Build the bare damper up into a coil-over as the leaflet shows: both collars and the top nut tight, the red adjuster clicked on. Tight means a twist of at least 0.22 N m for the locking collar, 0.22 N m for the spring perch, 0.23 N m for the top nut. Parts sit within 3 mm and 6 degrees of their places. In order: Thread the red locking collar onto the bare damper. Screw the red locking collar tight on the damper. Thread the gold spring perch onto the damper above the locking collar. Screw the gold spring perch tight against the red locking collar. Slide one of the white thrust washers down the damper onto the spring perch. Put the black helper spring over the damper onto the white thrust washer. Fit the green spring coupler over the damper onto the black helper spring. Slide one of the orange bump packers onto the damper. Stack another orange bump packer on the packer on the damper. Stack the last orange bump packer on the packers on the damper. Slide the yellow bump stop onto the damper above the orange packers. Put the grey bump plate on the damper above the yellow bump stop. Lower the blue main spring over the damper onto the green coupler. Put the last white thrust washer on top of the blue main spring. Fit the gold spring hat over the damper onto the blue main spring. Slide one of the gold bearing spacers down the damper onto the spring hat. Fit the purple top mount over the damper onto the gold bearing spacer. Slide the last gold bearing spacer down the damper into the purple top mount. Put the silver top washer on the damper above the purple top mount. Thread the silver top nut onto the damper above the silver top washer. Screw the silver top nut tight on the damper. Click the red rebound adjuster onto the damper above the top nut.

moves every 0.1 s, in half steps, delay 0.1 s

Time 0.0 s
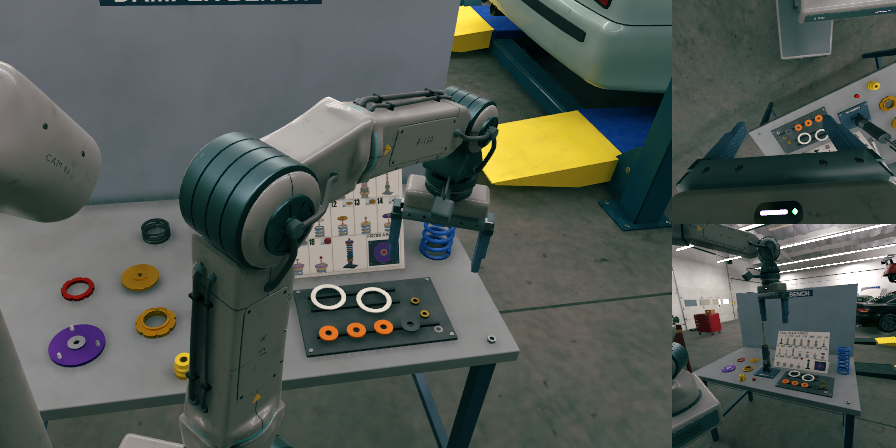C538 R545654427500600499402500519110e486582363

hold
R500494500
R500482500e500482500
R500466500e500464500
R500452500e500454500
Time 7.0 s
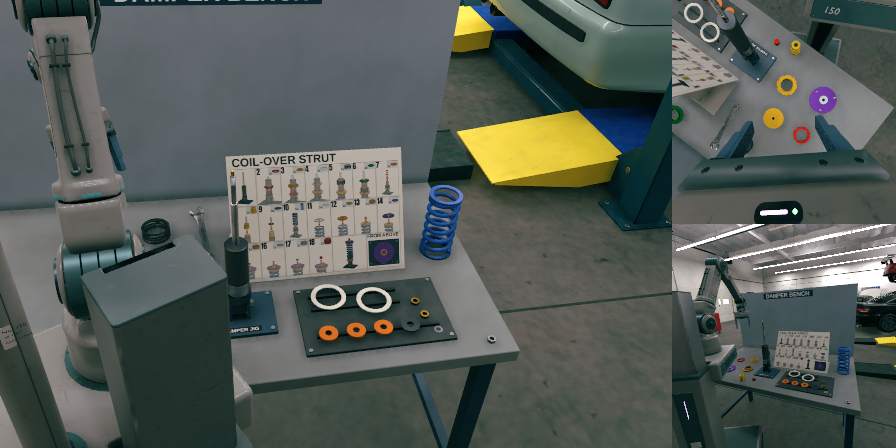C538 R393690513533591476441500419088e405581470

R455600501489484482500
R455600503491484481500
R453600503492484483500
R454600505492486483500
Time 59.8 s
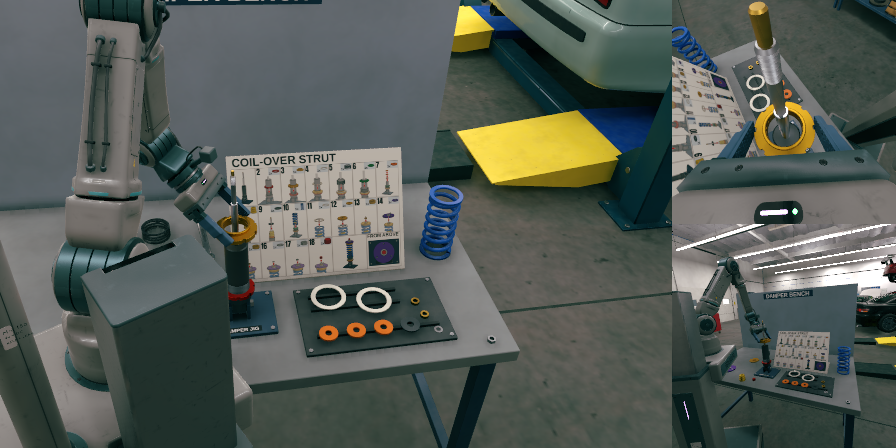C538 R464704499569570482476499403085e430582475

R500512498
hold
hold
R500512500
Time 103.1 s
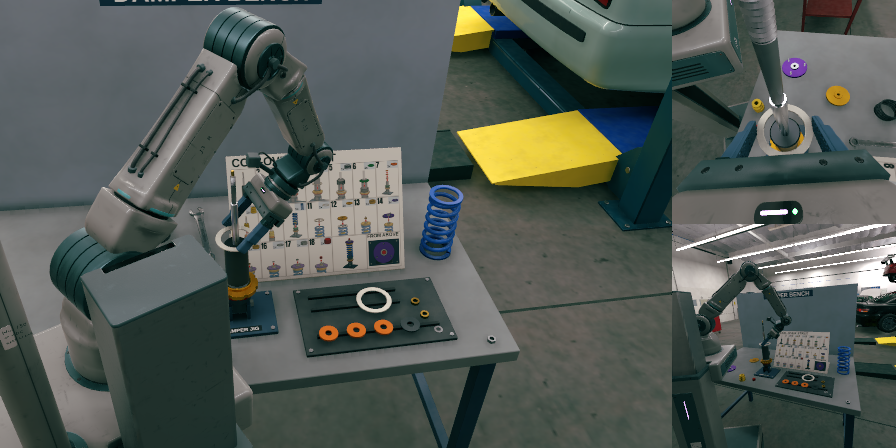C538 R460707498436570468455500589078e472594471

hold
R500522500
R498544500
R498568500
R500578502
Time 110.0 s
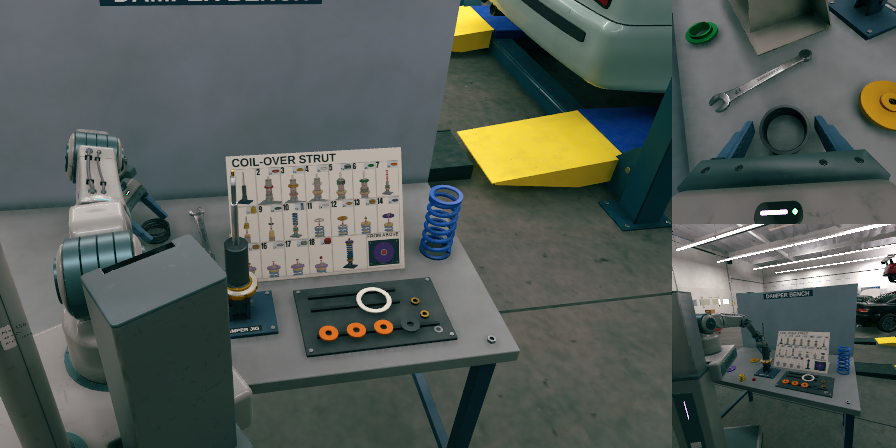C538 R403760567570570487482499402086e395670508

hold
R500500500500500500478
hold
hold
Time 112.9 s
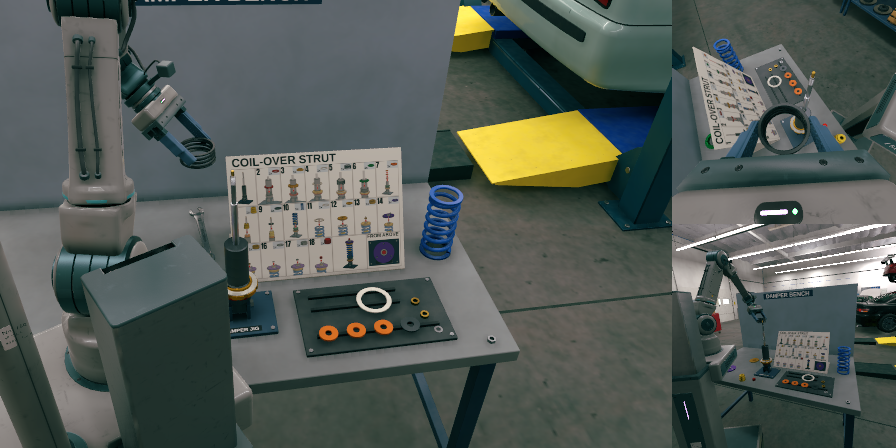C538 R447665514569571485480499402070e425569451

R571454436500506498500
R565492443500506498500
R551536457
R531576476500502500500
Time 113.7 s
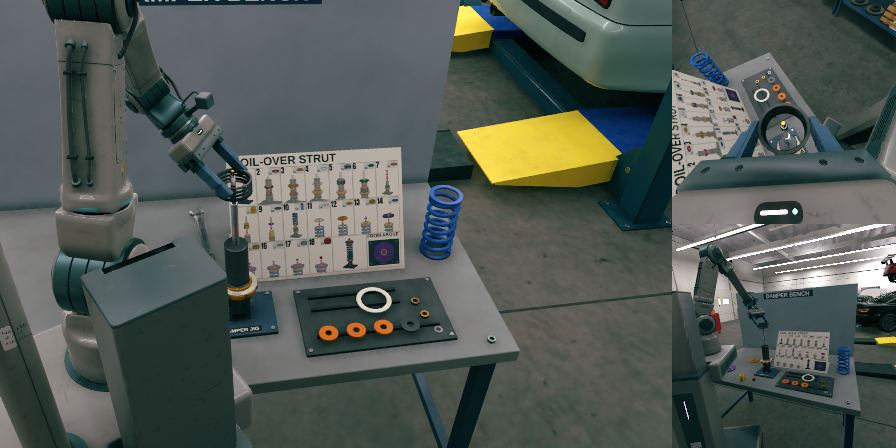C538 R464680499569570482476499403070e430571456

R498608500
R498590499
R500566498
R500534498
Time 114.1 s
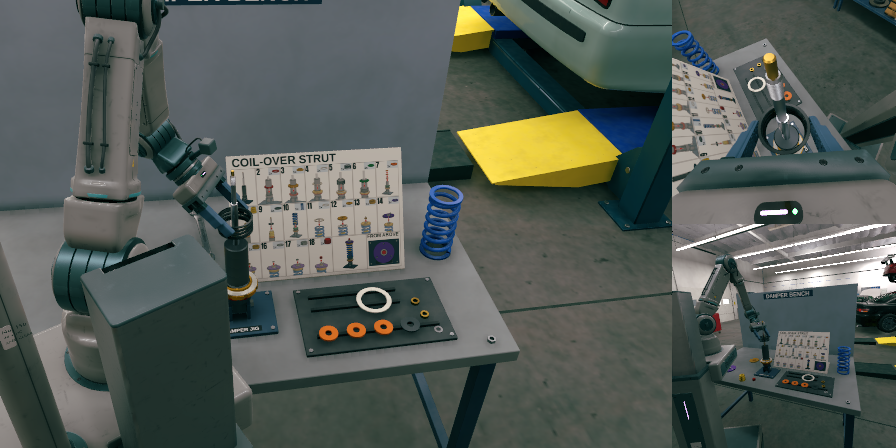C538 R463699499569570482476499403070e431578470

hold
R498500500
hold
R500502500
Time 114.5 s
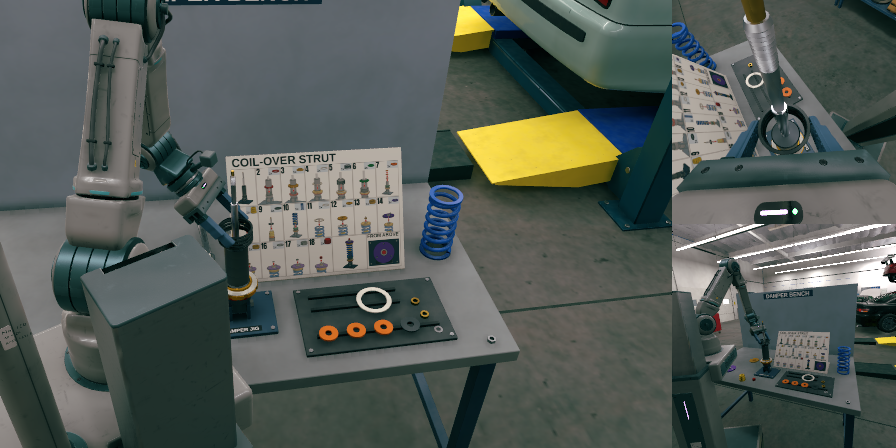C538 R463704499569571483476499403070e431581474

R500520500
R500542500
R500564502
R500578500e503558565
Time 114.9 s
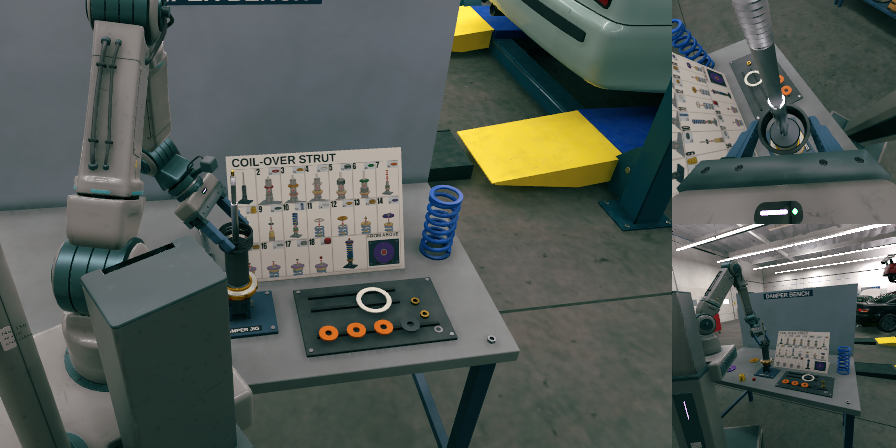C538 R463708499569571483476499403070e431584478

R500582500
R500580500
R498566500
R498550500
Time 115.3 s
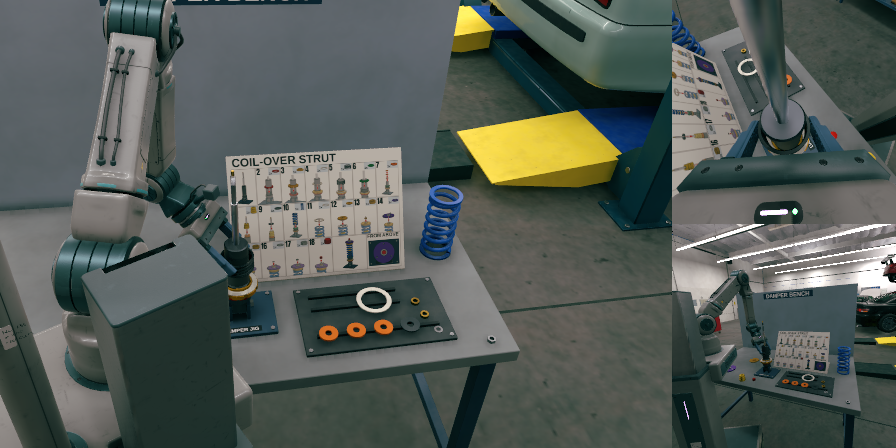C538 R464726499569570482476499403070e430599494

R500534500
R500522498
R500510500
hold
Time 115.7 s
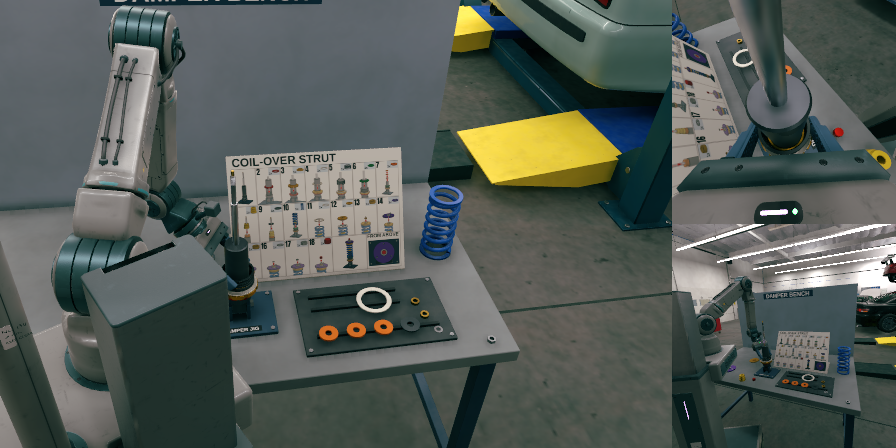C538 R463733499569570483476499403070e429604497

hold
R500500500500500500514
hold
hold
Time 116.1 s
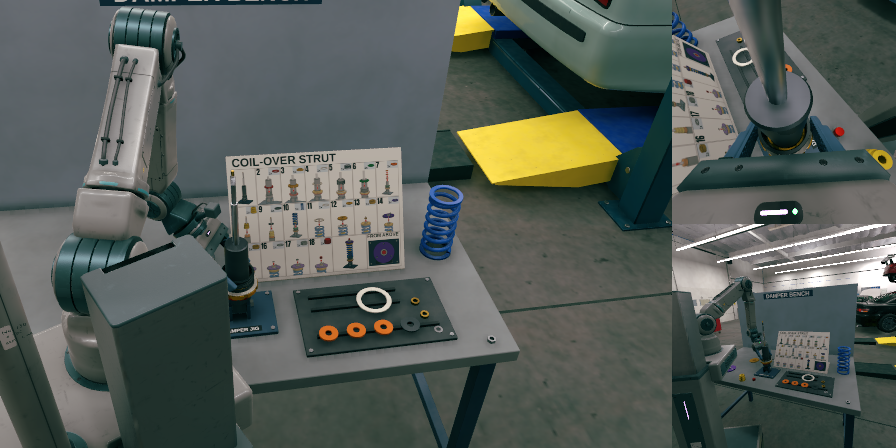C538 R464733499569571483477499403084e429604497

hold
R492490502
R477470506
R456454515500498498500
R439450527500492498500e477468475
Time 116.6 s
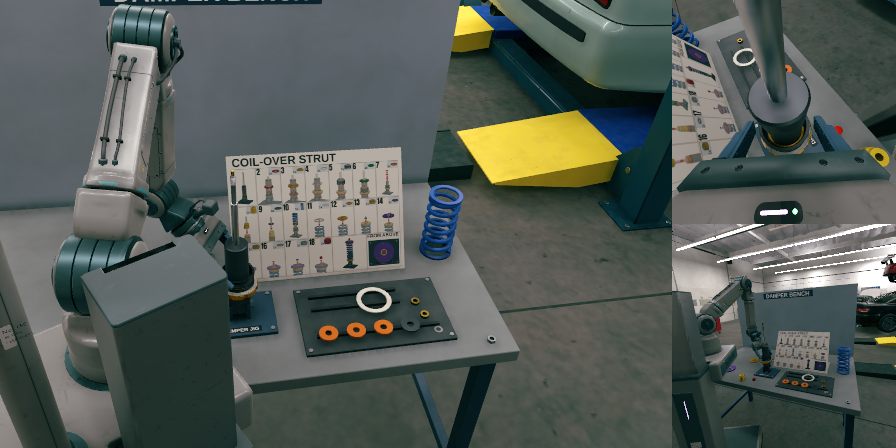C538 R462731499569571483476499403084e428602495

R437472548499486496500
R447508570499478494500
R459534586499476494500
R469540594499480496500
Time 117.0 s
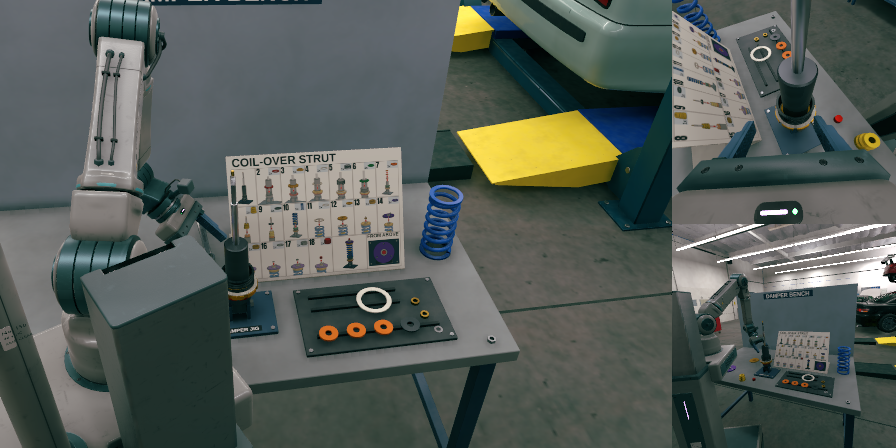C538 R450725509572569489486499401084e422600494

R480536597499486496514
R487532600500490498500e496558534
R494530602501494498500e504558532
R500528603502498500500e507560531
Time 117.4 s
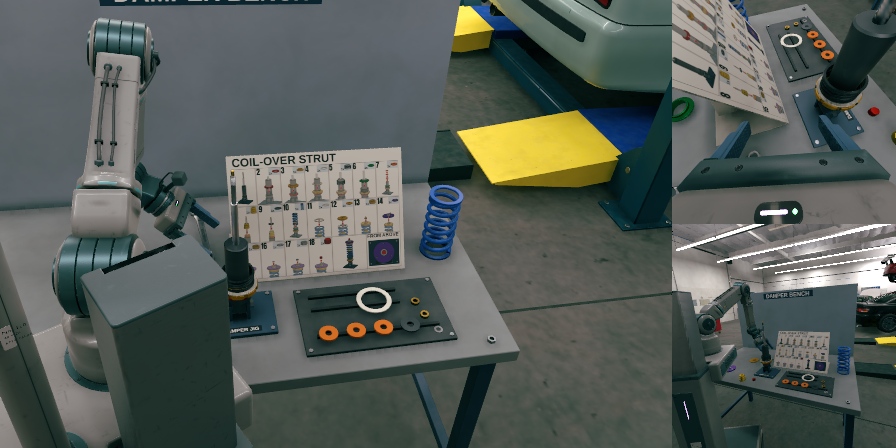C538 R445733529575567497497498400098e418612502

R504526602e507562529
R508524603e507564527
R515522603502500500500e508570527
R520520602501498498500e508574525
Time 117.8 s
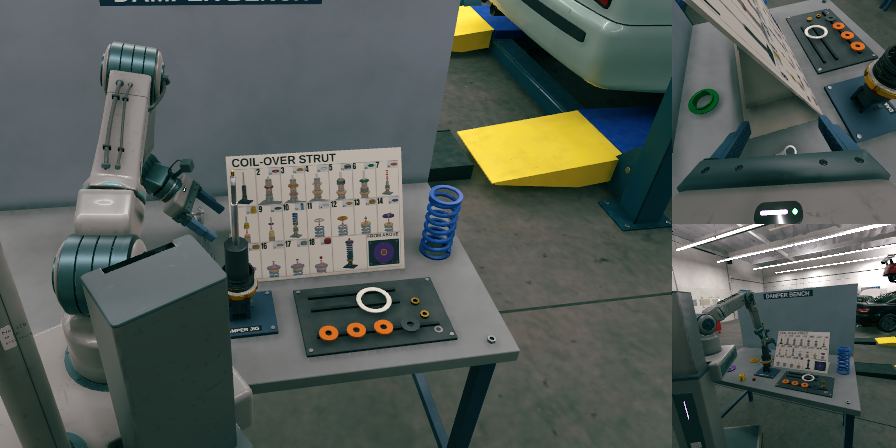C538 R445740553575566497497498400098e420629509

R529520602501492496500e507576521
R536518600500486492500e502578518
R544514596502480489500e507570513
R552512595503476487500
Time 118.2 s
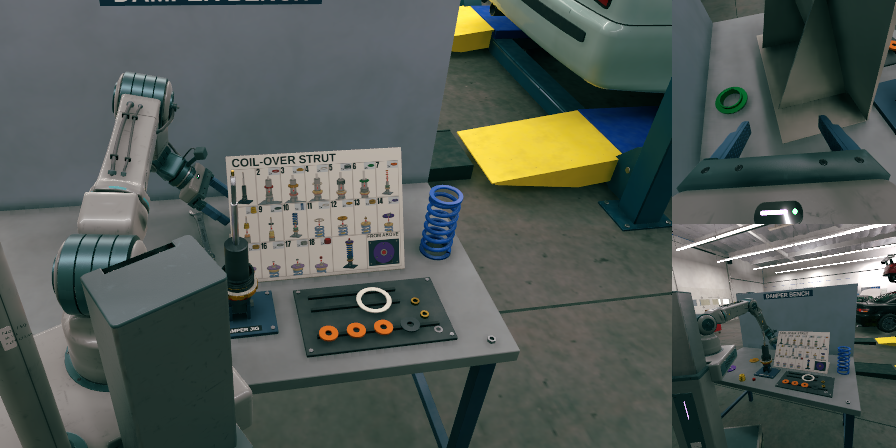C538 R452744574578563501503498400098e421645513

R561510590505470486500
R568506585504464483500
R572506577506462482500
R573514571506462482500
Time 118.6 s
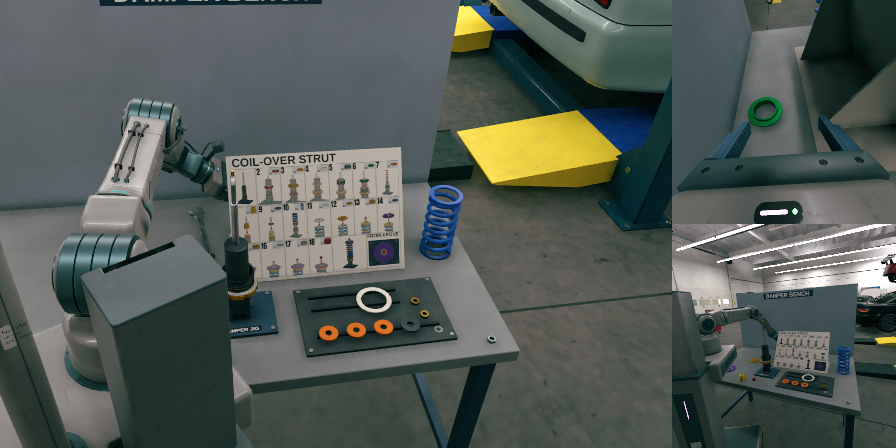C538 R464746592582554520525498403098e424656514

R563526557507470486500
R545538534504482493500
R527534516
R512518505501496498500
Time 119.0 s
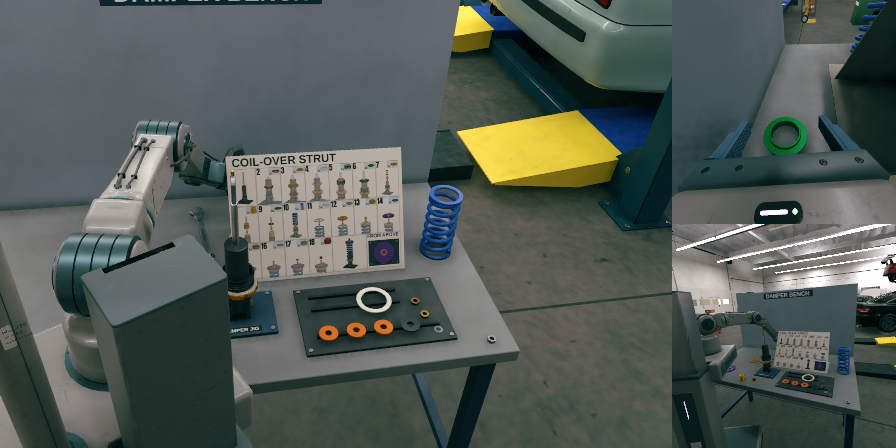C538 R475752602581548535541499409098e427667514

hold
hold
hold
R509520504
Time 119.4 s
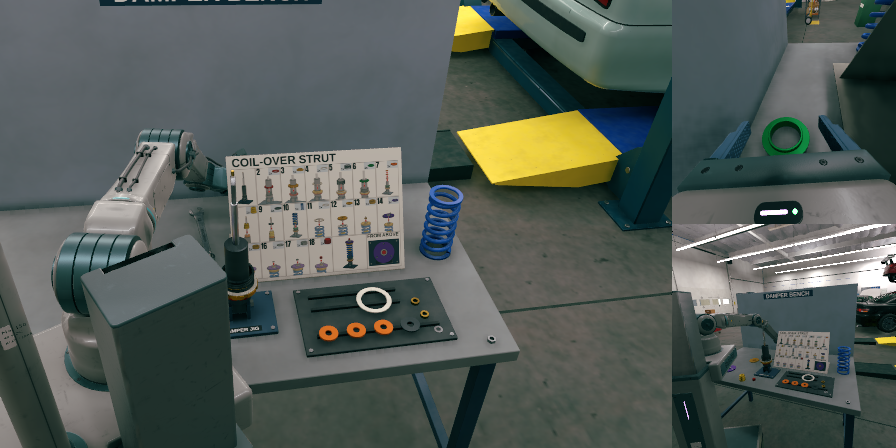C538 R476753602581547537542499409098e427668514

R516538508
R514548505
R505538503
R500522500
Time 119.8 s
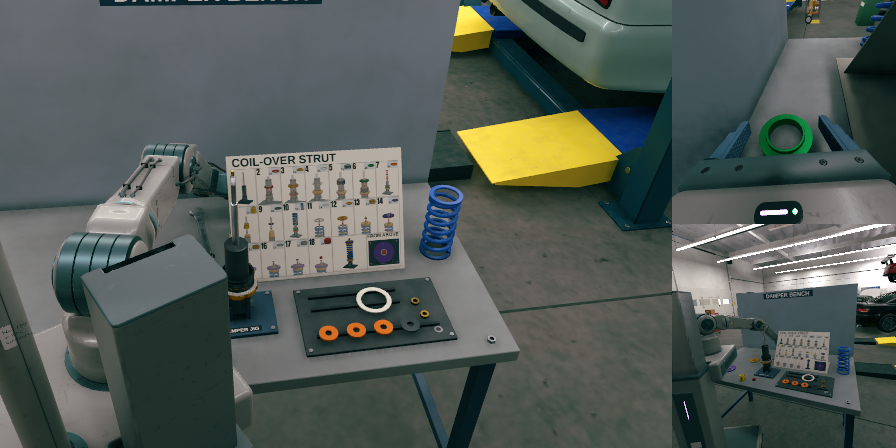C538 R478760603581547536542499409098e428680512

R502508500500500500478
hold
hold
hold
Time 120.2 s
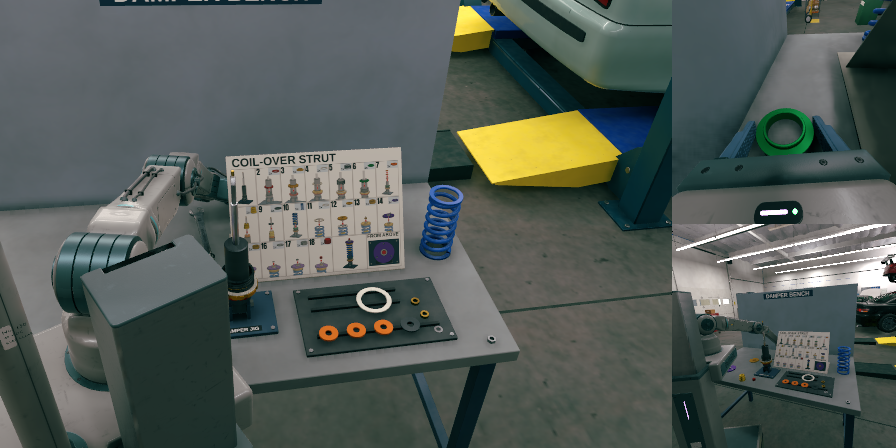C538 R479762603581547536542499409079e429681511

R498496500
R498472500500500500496
R497442497500502500500
R491412490500508500500e501396512
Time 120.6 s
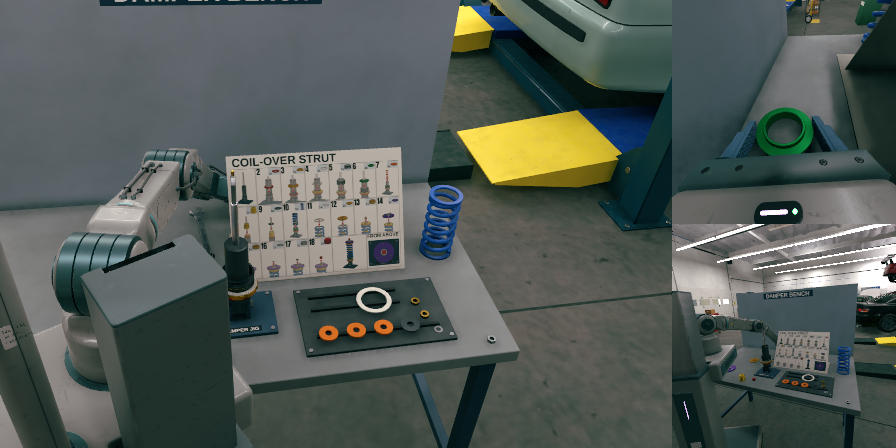C538 R478757603581547536542499409078e428673513

R483400479500514500500
R475394475500518502500
R472394470498520500500
R472394468498520500500
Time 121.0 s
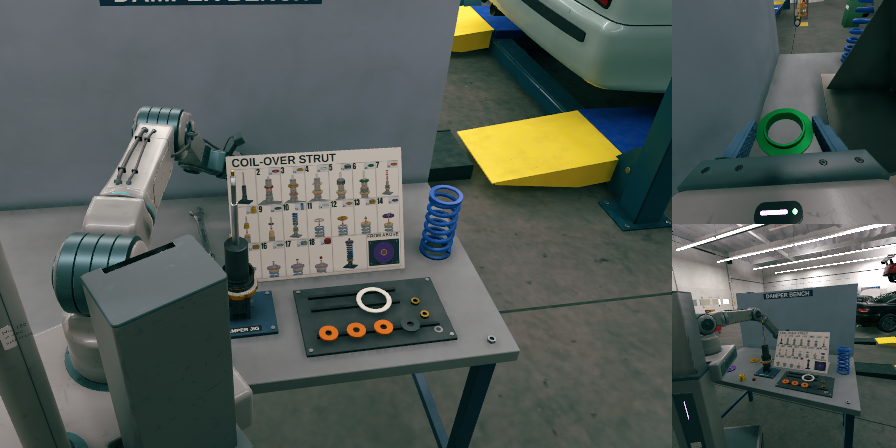C538 R474735598584547527531499405078e426651514

R472394468500520500500
R472394468500522500500
R471396466500524500500
R474398461500524500500e496436484
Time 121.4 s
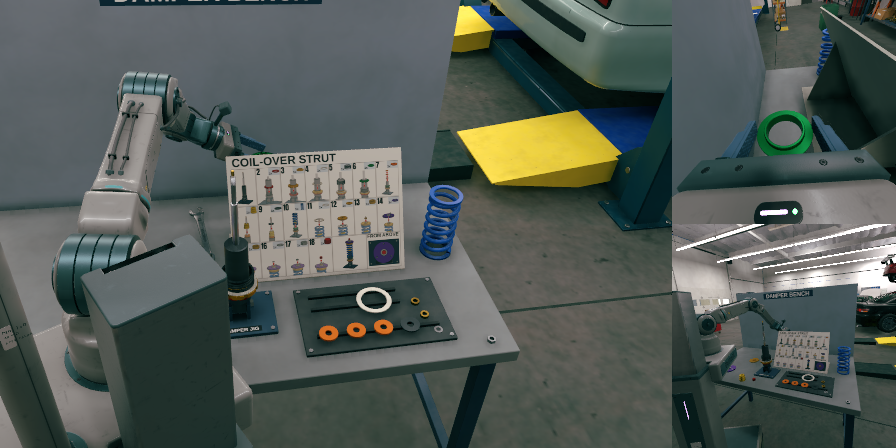C538 R468714592587547515517500401078e423635511

R477398454498526500500
R481402445498530500500
R481406437500534500500
R485414428500538498500
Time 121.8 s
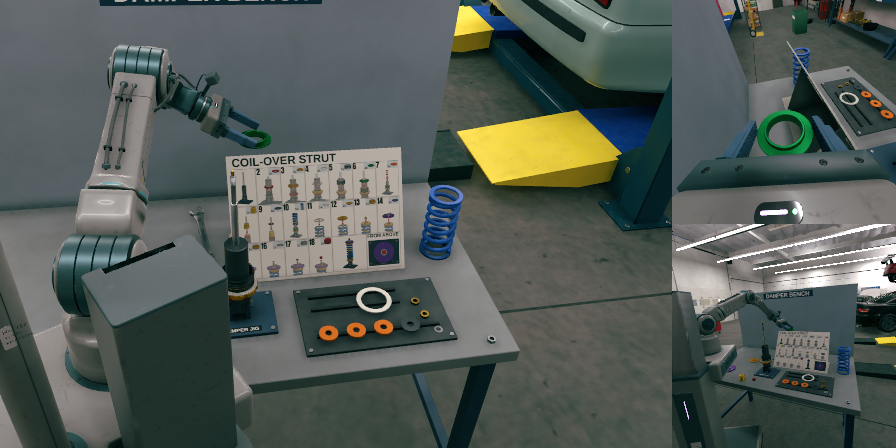C538 R464693581588547497497500400078e422621507

R491420418498542499500
R497430410498544500500
R499436403500546500500
R502442399500544500500
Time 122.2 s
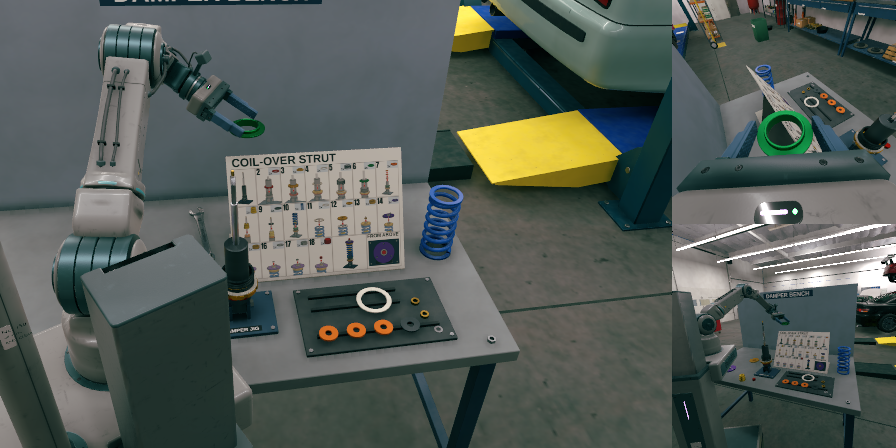C538 R462678563584547471468500405078e422611501

R504450396498542500500
R503454394498536500500e523442459
R501456393498532500500
R500460391500526500500
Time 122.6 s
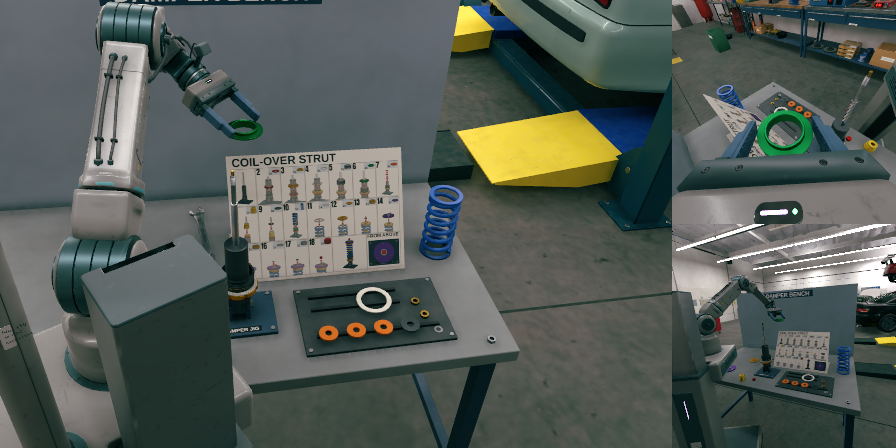C538 R463669544575546453447499415078e425602495

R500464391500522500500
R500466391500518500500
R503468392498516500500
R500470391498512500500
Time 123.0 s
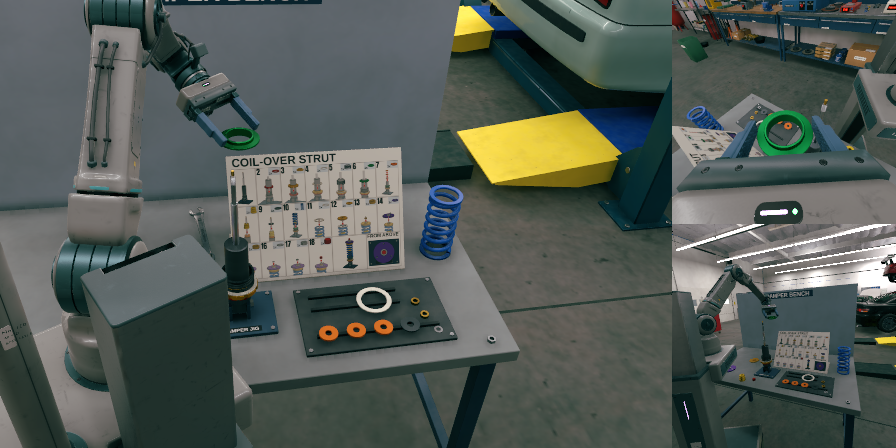C538 R463661522568546443436500423078e427588482

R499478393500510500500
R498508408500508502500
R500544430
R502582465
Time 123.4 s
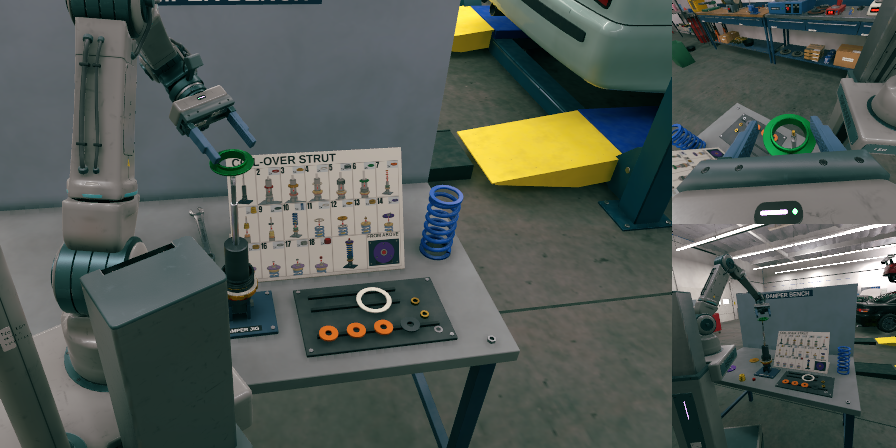C538 R463662500564547439431500427075e428577468

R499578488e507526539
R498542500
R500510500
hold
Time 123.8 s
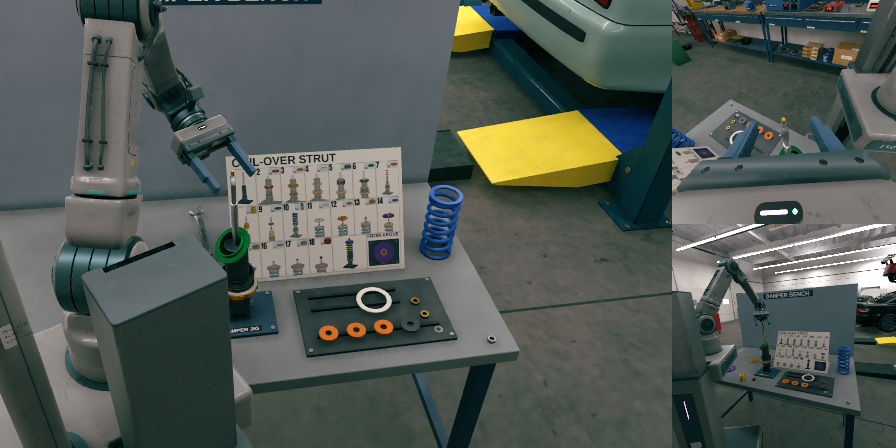C538 R463672498564546439431499428075e429580473

hold
hold
R498514499505498497525
R496530499513496493500
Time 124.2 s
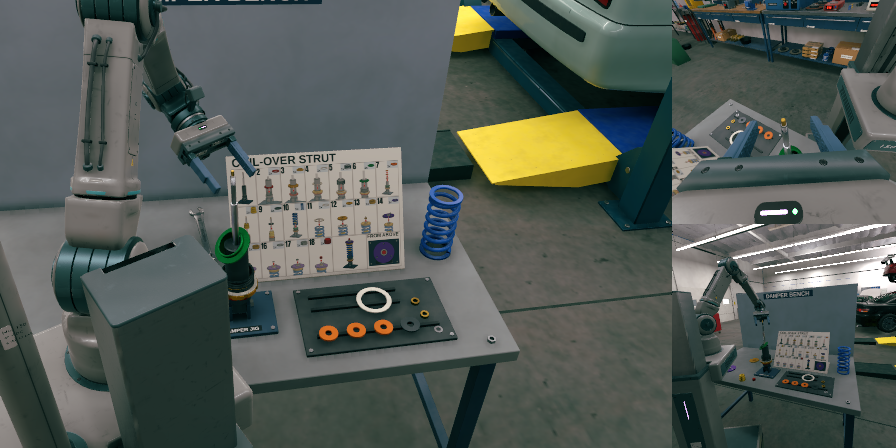C538 R463672498564547439431500428075e429580473

R494544499518494489500
R494550499520492489500
R492554500522490489500
R492556500524490488500
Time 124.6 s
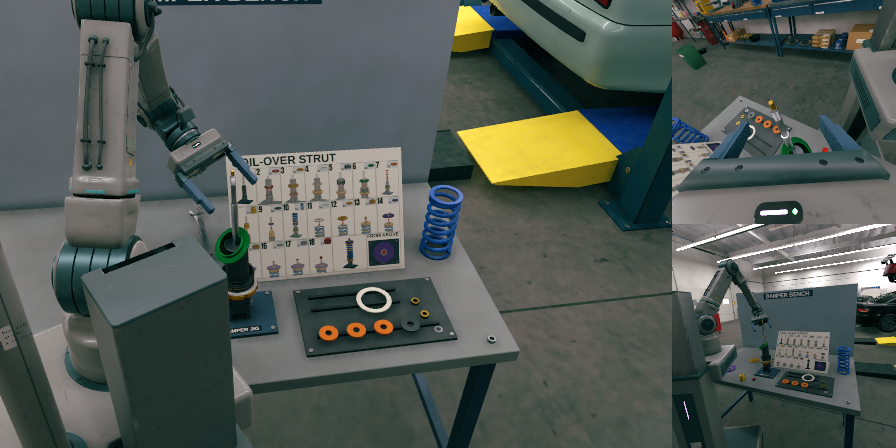C538 R462683498572549450436517425100e425582476

R491558498526492488500
R491560498526492488500
R492560500526490488500
R490558500526490488500
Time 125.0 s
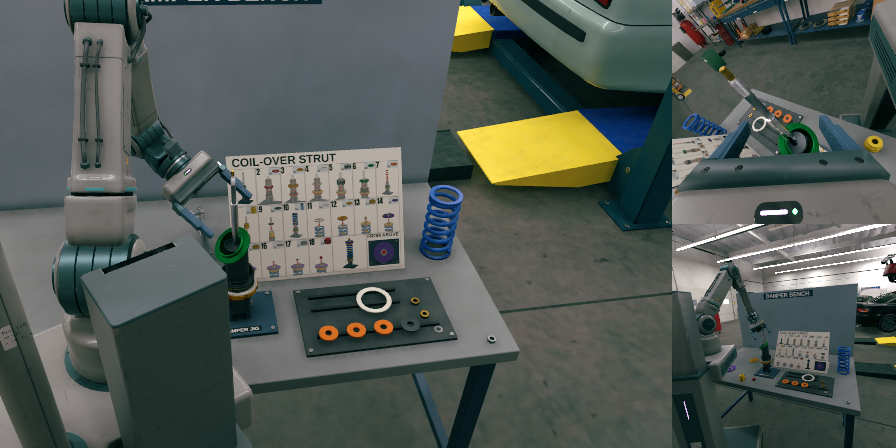C538 R460695498579549464444536426100e420586481

R490554500524492488500
R492550500522492489500
R494544499520492489500e476532528
R494534499517494492500e481528523
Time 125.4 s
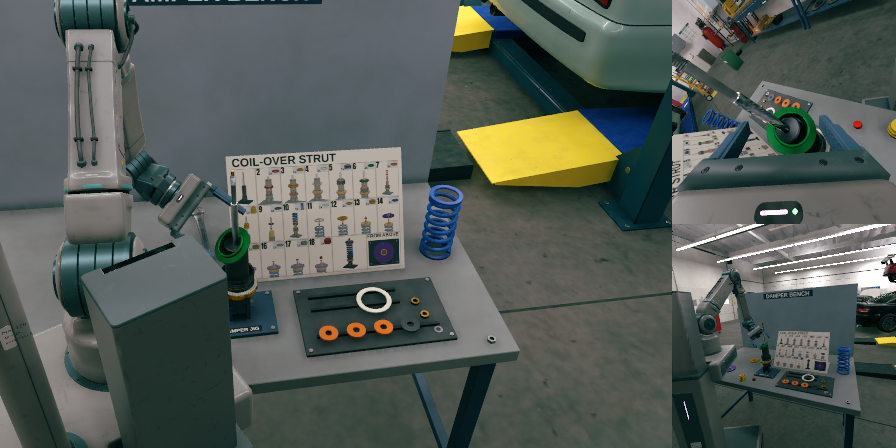C538 R459706498585547477452553430100e413593487

R496520499
hold
hold
R502500500
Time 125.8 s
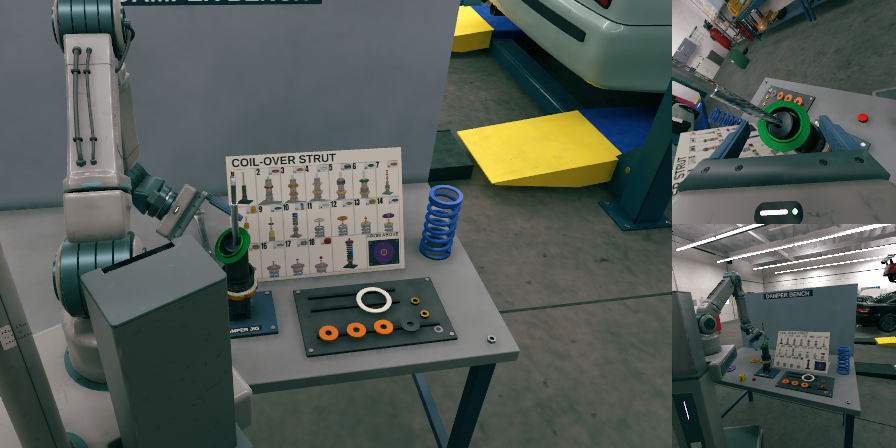C538 R458709497586546480454556431100e412595489

hold
hold
R506504501
R513508501
R516510500
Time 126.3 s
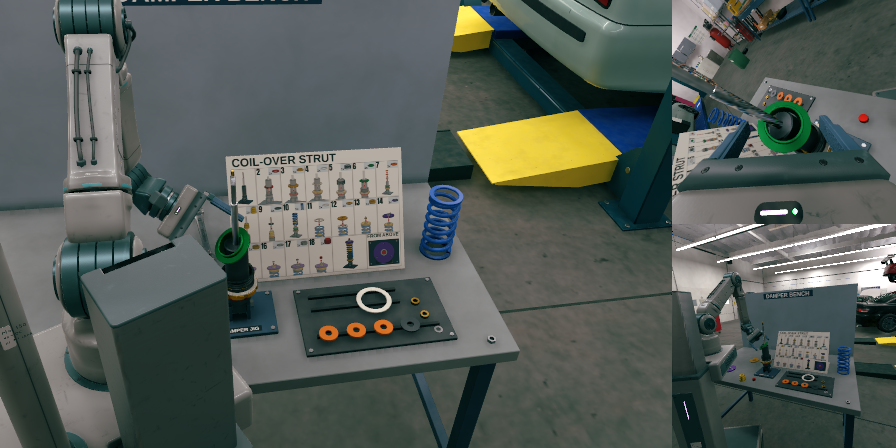C538 R460710497586546480454556431100e413596490

R514510499500500500496
R510508500
R508504500
hold
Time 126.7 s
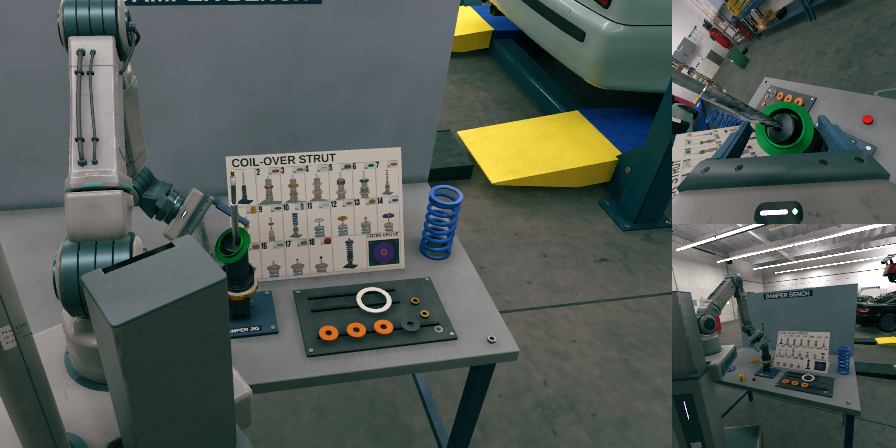C538 R462711497586546480454556431096e413597491

hold
R500500500500500500480
hold
R500500500
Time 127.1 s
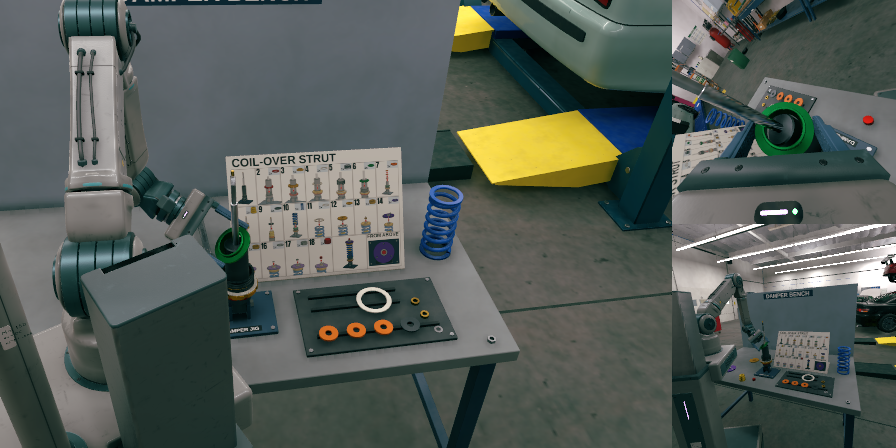C538 R462711497586546480454556431080e413597491

hold
R500500500500500500494
R500498500499500502500
R500494500496500507500
R500492500491500513500
R500492500488500517500
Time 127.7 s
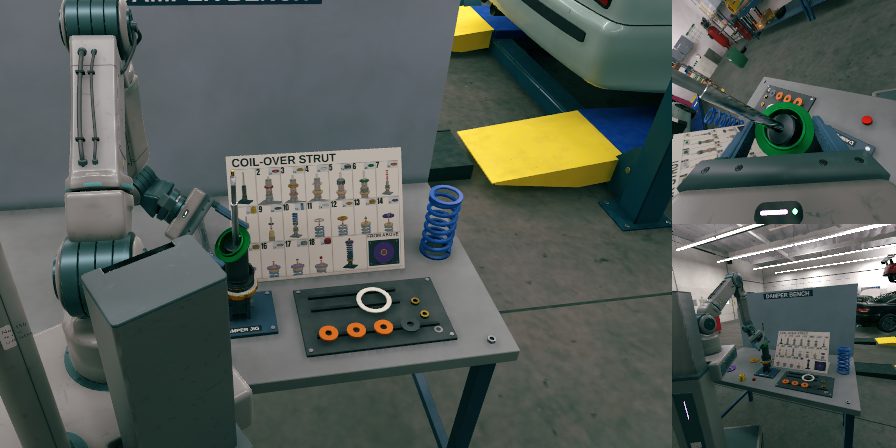C538 R462711497585548479453554430080e414596490

R500492500485500522500
R500490500481500523500
R502490501479500526500
R503490503479500526500
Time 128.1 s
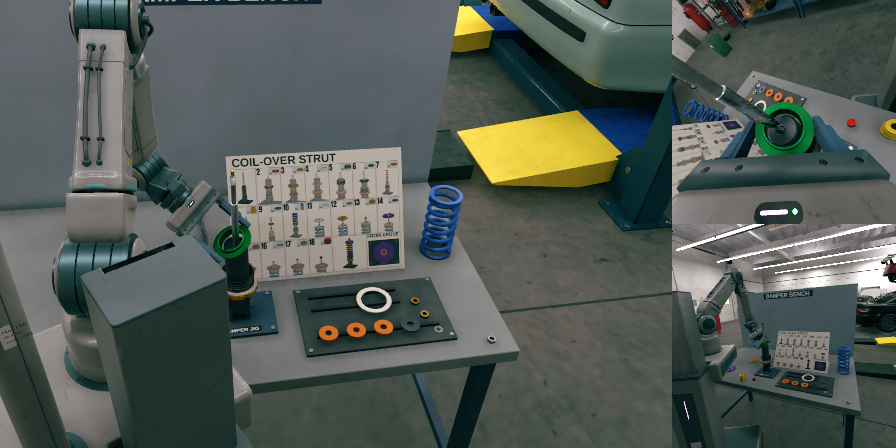C538 R462709497578557473446538425080e421591486

R502492501481500525500
R503492503481500523500
R505494503483500523500
R505496503484500520500
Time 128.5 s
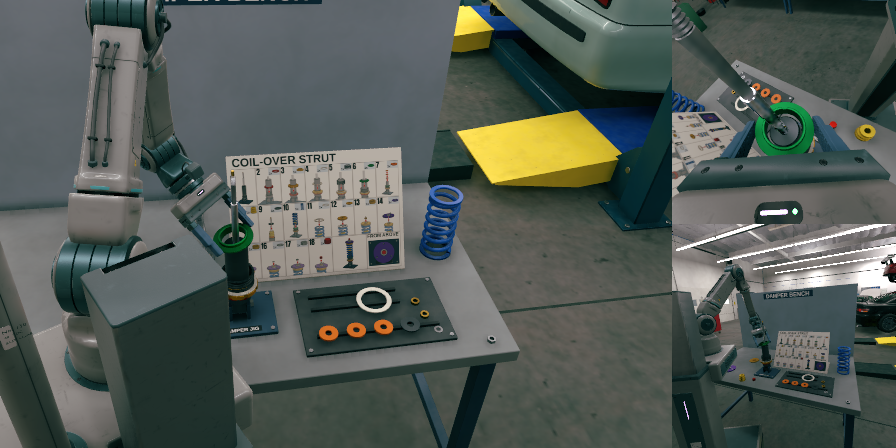C538 R463707498565566463440514421080e430587482

R502496501486500518500
R502496501489500515500
R502498501494500508500
hold
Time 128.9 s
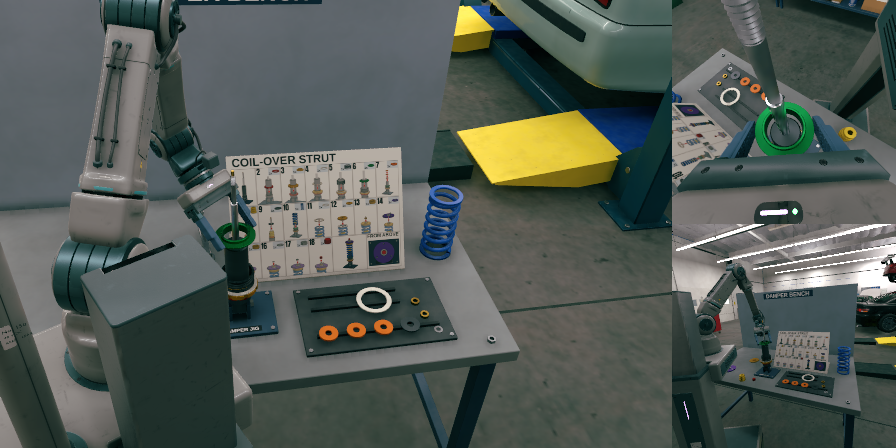C538 R463706498556571457439500420080e434587481

hold
hold
R500512500
R500524498
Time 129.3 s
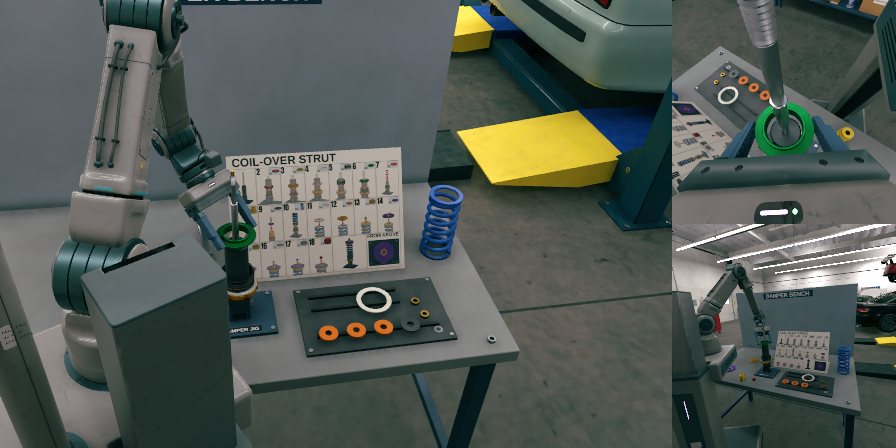C538 R463707498556570457440499420080e434588482

R500536500
R500546500e507532531
R500562500
R500574500
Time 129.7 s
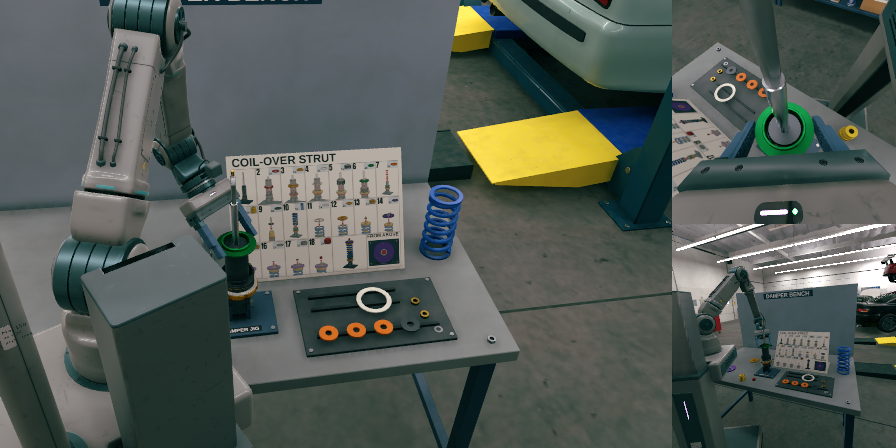C538 R463715498557570456439499420080e435594489

R500570500
R500554500
R500536500
R498524499
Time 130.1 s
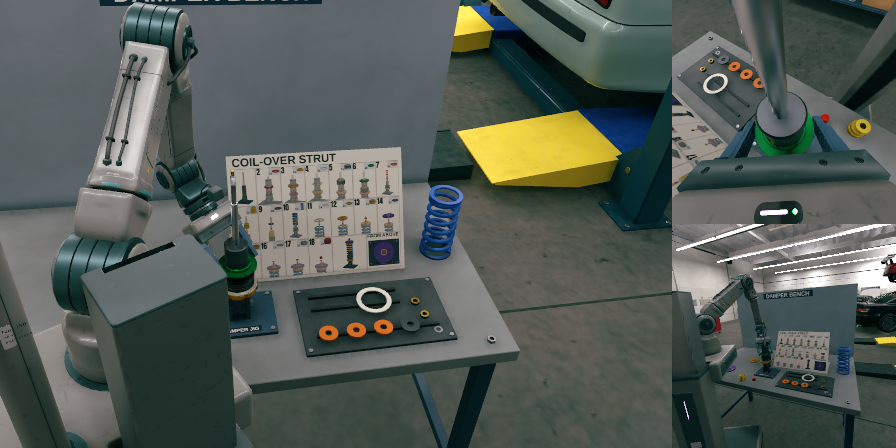C538 R463728498557570456439499420080e435603496

hold
R500504500
hold
hold
